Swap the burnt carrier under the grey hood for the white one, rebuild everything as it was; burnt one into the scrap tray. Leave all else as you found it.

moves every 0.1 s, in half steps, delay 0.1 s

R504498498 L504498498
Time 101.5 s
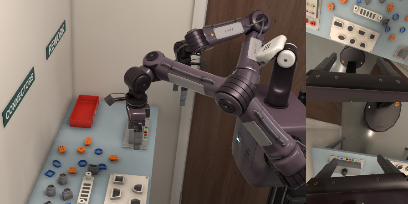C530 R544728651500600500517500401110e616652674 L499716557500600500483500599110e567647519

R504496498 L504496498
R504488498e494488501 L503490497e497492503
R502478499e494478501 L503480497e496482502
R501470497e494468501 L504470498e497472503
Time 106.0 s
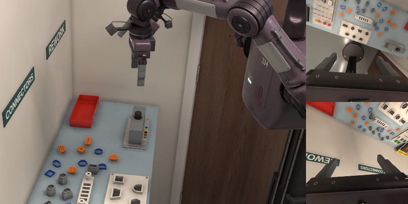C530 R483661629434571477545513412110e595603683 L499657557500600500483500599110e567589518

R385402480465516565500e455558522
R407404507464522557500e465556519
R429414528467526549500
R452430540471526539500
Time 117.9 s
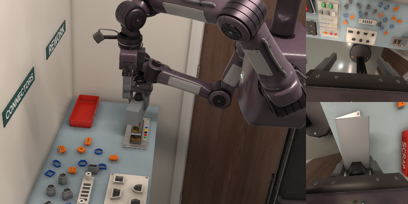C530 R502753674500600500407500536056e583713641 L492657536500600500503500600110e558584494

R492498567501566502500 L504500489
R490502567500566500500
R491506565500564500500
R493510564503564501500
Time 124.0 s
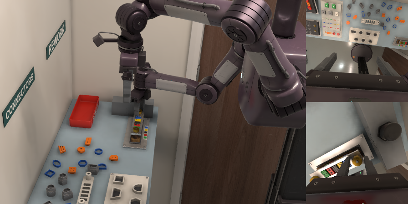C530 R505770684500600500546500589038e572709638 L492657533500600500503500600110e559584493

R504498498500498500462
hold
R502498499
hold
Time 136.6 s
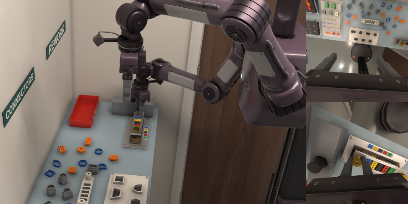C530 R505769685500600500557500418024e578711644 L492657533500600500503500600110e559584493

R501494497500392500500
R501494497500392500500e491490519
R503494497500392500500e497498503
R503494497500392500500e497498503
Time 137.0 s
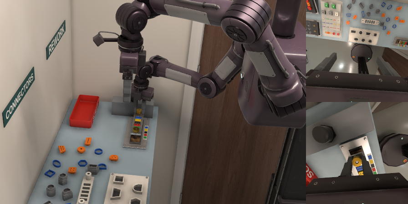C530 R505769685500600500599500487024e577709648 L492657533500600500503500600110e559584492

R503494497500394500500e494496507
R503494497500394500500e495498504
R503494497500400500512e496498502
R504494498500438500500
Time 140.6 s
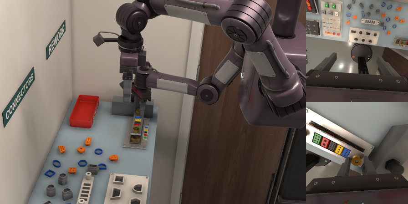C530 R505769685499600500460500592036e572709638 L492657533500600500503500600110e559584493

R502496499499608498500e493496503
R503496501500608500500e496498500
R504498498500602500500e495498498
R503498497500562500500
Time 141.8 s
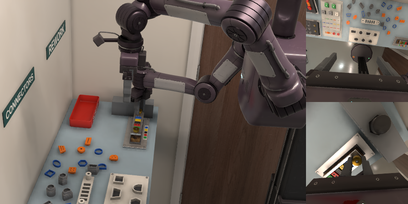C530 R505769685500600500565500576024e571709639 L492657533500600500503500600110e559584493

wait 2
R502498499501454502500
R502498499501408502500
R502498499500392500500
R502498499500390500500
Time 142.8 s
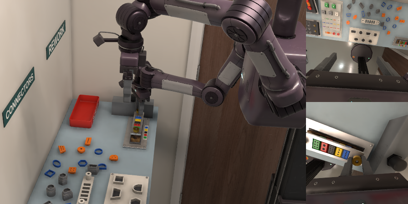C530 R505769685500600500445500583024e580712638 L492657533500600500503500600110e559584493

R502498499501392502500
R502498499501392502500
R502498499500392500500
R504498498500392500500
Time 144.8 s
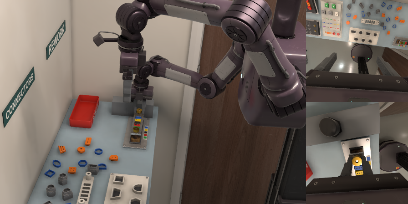C530 R505769685500600500600500496024e576709647 L492657533500600500503500600110e559584493

R502498499500392500500e498498505
R502498499500400500512e499498503
R502498499500438500500
R502498499500478500500
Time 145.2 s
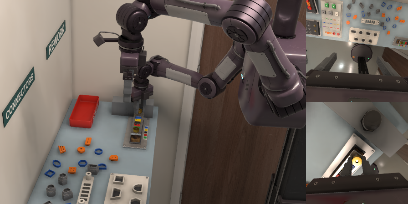C530 R505769685500600500572500569024e576709647 L492657533500600500503500600110e559584493

hold
hold
hold
R504496498501508502500
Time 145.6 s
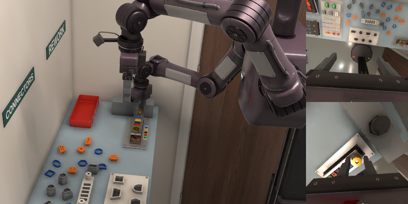C530 R505769685500600500565500576036e576708648 L492657533500600500503500600110e559584493

R504496498501546502500
R503496497500588500500
R500496496500606500500
R501498497500610500500
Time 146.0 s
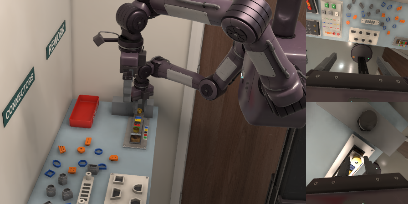C530 R505769685500600500587500549036e578710645 L492657533500600500503500600110e559584493

R504498498500608500500
R503498497500608500500
R503498497500608500500
R502498499502608499500
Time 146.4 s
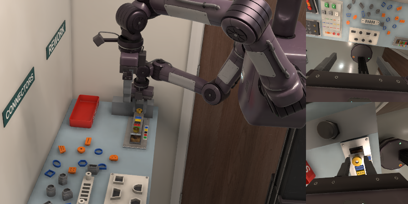C530 R505769685500600500595500468036e580712640 L492657533500600500503500600110e559584493

R502496499502608499500
R502496499500608500500
R503498497500608500500
R502498499500610500500
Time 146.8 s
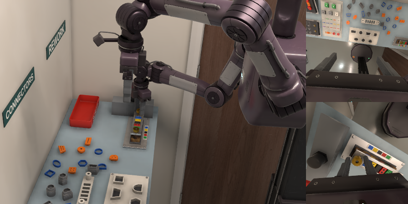C530 R505768685500600500540500408036e582713638 L492657533500600500503500600110e559584493

R502498499500608500500
R502498499500608500500
R501498497500608500500
R501498497500608500500
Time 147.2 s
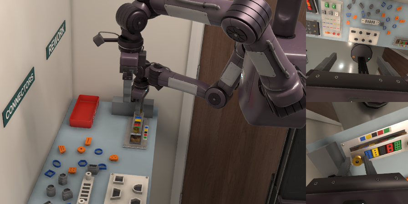C530 R505768685500600500458500409036e583713637 L492657533500600500503500600110e559584493

R502498499502608499500
R502498499502610499500
R504498498500608500500
R504498498500608500500
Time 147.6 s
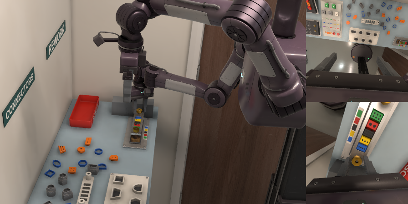C530 R505769685500600500405500470036e581713638 L492657533500600500503500600110e559584493

R502496499500608500500
R502498499500608500500
R504498498500608500500
R502498499500608500500
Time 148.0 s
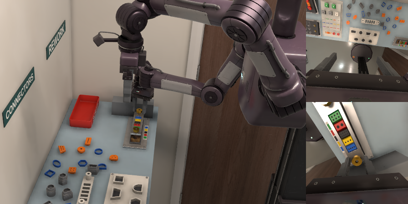C530 R505769685500600500414500551036e577711639 L492657533500600500503500600110e559584493

R502498499500608500500
R503498497500608500500e473488498
R503498497500608500500e485494500
R504496498500608500500e492496501
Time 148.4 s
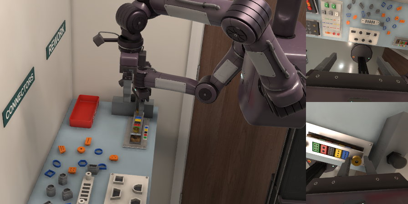C530 R505769685499600500480500598036e571709638 L492657533500600500503500600110e559584493

R502496499500608500500e496496500
R502498499500602500500e496496500
R503498497500564500500
hold
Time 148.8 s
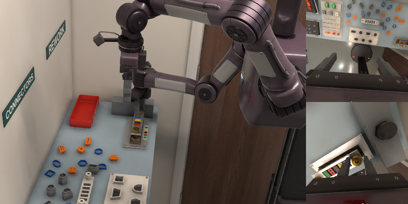C530 R505769685500600500558500582036e571709639 L492657533500600500503500600110e559584493

hold
R502498499500500500464
hold
hold
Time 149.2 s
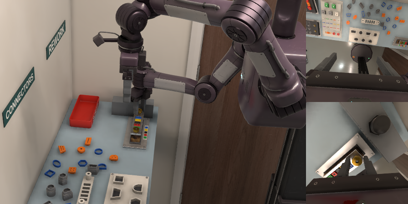C530 R505769685500600500565500576036e571709639 L492657533500600500503500600110e559584493

hold
hold
hold
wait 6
R504498498500454500500
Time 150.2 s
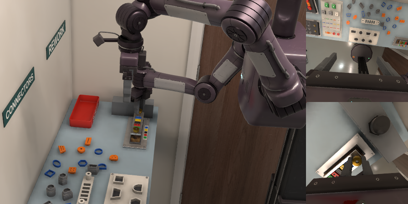C530 R505769685500600500565500576024e571709639 L492657533500600500503500600110e559584493

R504498498500410500500
R504498498502394499500
R504498498502394499500
R504498498500394500500
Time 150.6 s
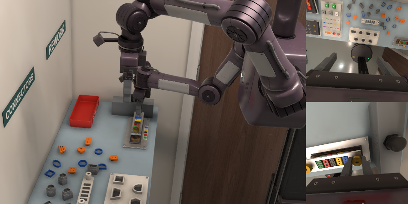C530 R505769685500600500497500600024e576711639 L492657533500600500503500600110e559584493

R504498498500394500500
R504498498502392499500
R502498499500392500500
R502498499500394500500
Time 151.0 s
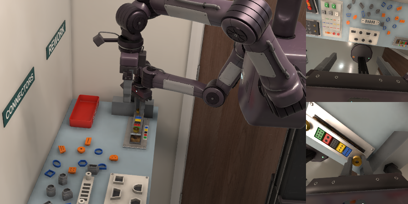C530 R505768685500600500432500574024e580713638 L492657533500600500503500600110e559584493

R502498499501394502500
R503498501500394500500
R503498501500394500500
R503498501501396502500
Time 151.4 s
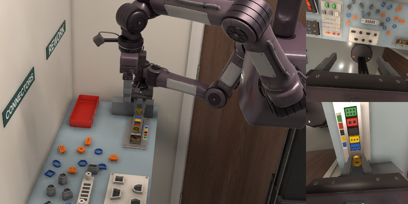C530 R505768685500600500400500500024e582713638 L492657533500600500503500600110e559584493

R502498499501396502500
R502498499500394500500
R502498499500396500500
R502498499501396502500
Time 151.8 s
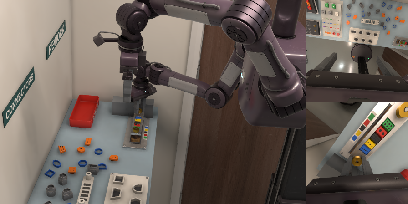C530 R505768685500600500438500422024e583714638 L492657533500600500503500600110e559584493

R502498499500394500500
R502498499500394500500
R502498499501396502500e485490520
R502498499500396500500
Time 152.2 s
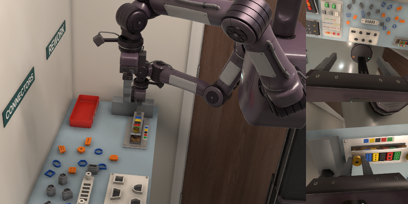C530 R505768685500600500505500400024e582713639 L492657533500600500503500600110e559584493

R502498499500396500500
R502498499500394500500
R502498499500394500500
R502498499500394500500
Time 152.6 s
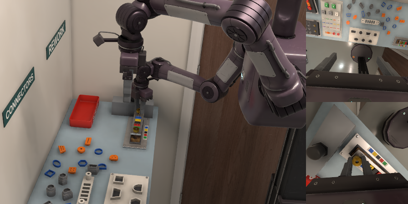C530 R505768685500600500582500443024e578710644 L492657533500600500503500600110e559584493

R502498499500396500500e488486529
R502498499500396500500e494492518
R502498499500394500500e499498507
R504498498500394500500e499500503
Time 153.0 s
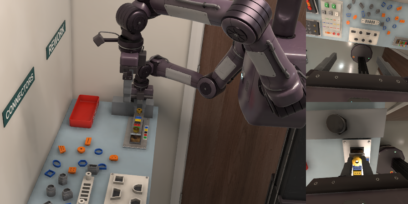C530 R505768685500600500600500510024e576709647 L492657533500600500503500600110e559584493

R504496498500396500500e497498503
R501496497500396500500e497498503
R501494497500394500500e498500501
R504492498501394502500e497500499
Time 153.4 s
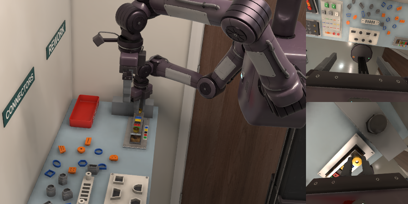C530 R505768685500600500562500579024e576709647 L492657533500600500503500600110e559584493

R504494498501402502500e495496509
R504496498500440500500
R502496499500480500500
hold
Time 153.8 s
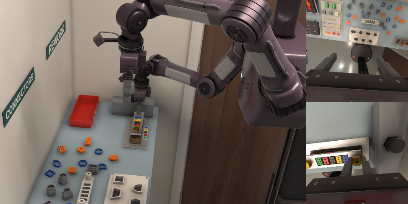C530 R505768685500600500509500600024e576708648 L492657533500600500503500600110e559584493

R504496498500500500500
hold
hold
R501492497500530500500
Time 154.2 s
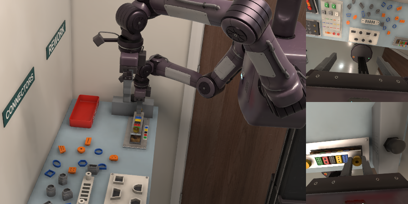C530 R505768685500600500509500600024e575708648 L492657533500600500503500600110e559584493

R501486497500560500500
R503482497500570500500
R504478494502566499500
R504474474502550499500
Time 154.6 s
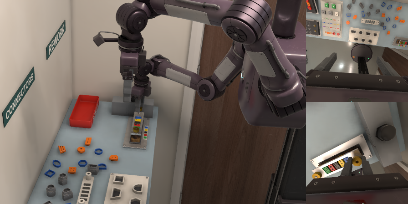C530 R505765685500600500549500587024e575710643 L492657533500600500503500600110e559584493

R506472447500532500500
R509478420500522500500
R511484399500520500500
R510490391500520500500
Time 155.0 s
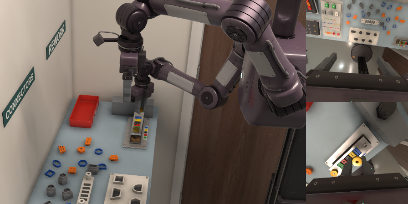C530 R506760672500600500569500572024e576712631 L492657533500600500503500600110e559584493

R510496391500522500500e540512452
R510500391500522500500
R511502393500520500500
R509506394498520501500
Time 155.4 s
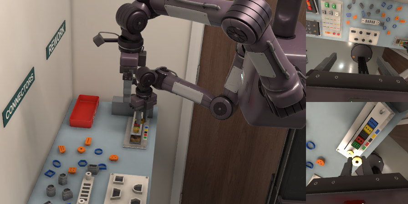C530 R507760647500600501580500559024e585715618 L492657533500600500503500600110e559584493

R509510394497522499500
R511512393499522498500
R511516393500522500500
R510522396498522501500
